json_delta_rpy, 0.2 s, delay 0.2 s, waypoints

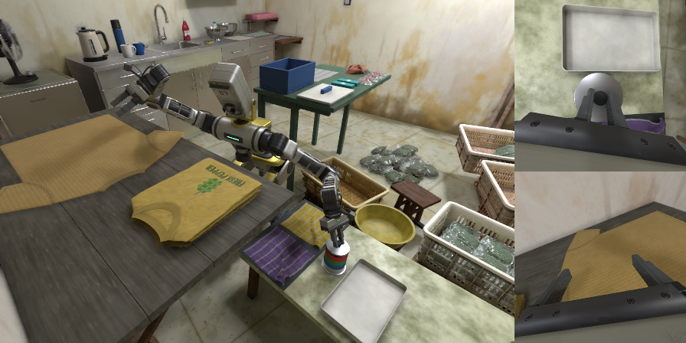R 515 -226 640, 81 -35 -46, -39 -92 1, 110. L 236 624 146, 19 39 -90, 91 -41 1, 22. Base. Camera 1018 773 1003, -68 -47 -56, -56 83 -2

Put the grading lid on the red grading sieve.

{"right": {"position": {"x": -0.2, "y": -0.2, "z": 0.3}}, "left": {"position": {"x": -0.3, "y": 0.1, "z": -12.5}, "rotation": {"roll": 0.1, "pitch": 0.2, "yaw": 0.9}, "grip": 0.15}}
